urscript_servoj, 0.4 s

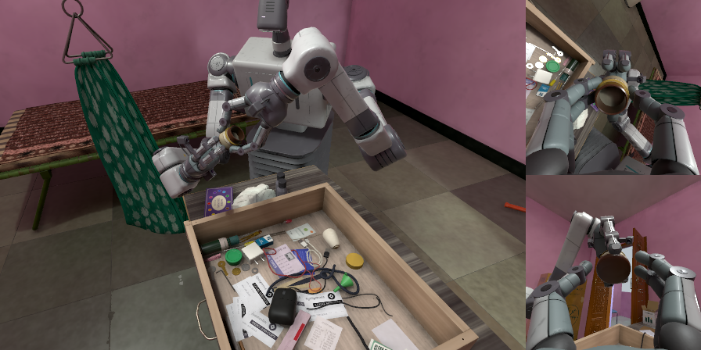R joints 58 -11 -8 82 123 -61 7, 700 89 341, 0 72 70, 99 -12 12, 60, tips 0 -39 145, 12 38 146, -12 38 146. L joints 93 28 -31 96 88 -97 146, 702 100 350, 22 -68 -70, -16 -73 66, 34, tips 0 26 145, 12 -23 146, -12 -26 147. Torso joints 108. Camera 1211 411 673, -74 -34 -58, -41 91 -3
servoj([1.0054, -0.1880, -0.1449, 1.4271, 2.1484, -1.0680, 0.1269]) # right
rq_move(134) # right
set_thumb([0.000, -0.039, 0.145]) # right
set_index([0.012, 0.038, 0.146]) # right
set_middle([-0.012, 0.038, 0.146]) # right
servoj([1.6218, 0.4866, -0.5360, 1.6826, 1.5411, -1.6935, 2.5493]) # left
rq_move(186) # left
set_thumb([0.000, 0.026, 0.145]) # left
set_index([0.012, -0.023, 0.146]) # left
set_middle([-0.012, -0.026, 0.147]) # left
set_torso([0.108])

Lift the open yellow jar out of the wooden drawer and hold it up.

servoj([1.0159, -0.1659, -0.1583, 1.4369, 2.1322, -1.0705, 0.1522]) # right
rq_move(150) # right
set_thumb([0.000, -0.034, 0.145]) # right
set_index([0.012, 0.034, 0.146]) # right
set_middle([-0.012, 0.034, 0.146]) # right
rq_move(215) # left
set_thumb([0.000, 0.000, 0.135]) # left
set_index([0.012, -0.004, 0.140]) # left
set_middle([-0.012, -0.004, 0.140]) # left
